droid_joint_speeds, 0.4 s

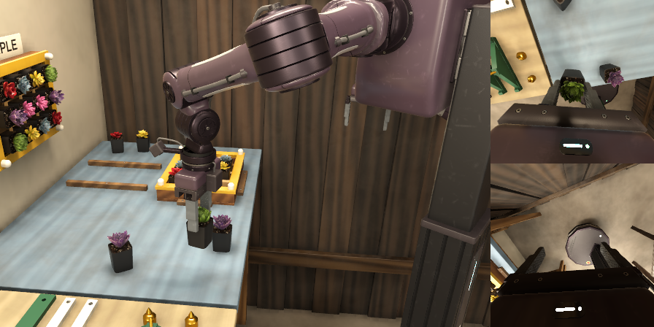R joints -29 6 10 140 24 -114 41, 275 -303 973, 0 -1 -100, -93 -36 0, 110. L joints 90 104 -113 121 -70 -12 -56, 272 438 943, 0 0 -100, 33 -94 0, 45. Torso joints 832. Base. Camera -308 985 1411, 59 -70 -40, -76 -65 2

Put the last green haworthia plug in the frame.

[-0.01, 0.00, 0.00, 0.01, 0.00, 0.00, 0.00, 0.00, 0.03, -0.67, 0.16, 0.08, -0.18, 0.07, 0.96, 0.61, 0.000, 0.000, 0.000, 0.000]
